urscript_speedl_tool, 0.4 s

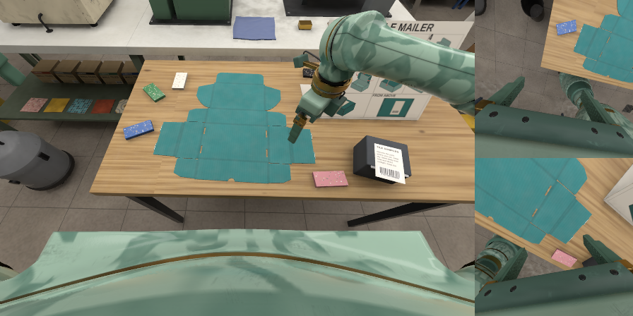R 183 377 301, -1 100 0, 70 0 71, 110. L -389 173 229, 0 100 0, 100 0 0, 110. Base. Head 0 62. Camera 1388, 0 88 47, 100 0 0

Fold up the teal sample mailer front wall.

speedl(in_tool([0.000, 0.000, 0.000, 0.00, 0.00, 0.00]), a=5) # right
rq_move(0) # right
speedl(in_tool([-0.015, -0.026, 0.017, -0.04, 0.00, -0.12]), a=5) # left
rq_move(0) # left
set_base([0.000, 0.000, 0.000])
set_head([0.00, 0.00])
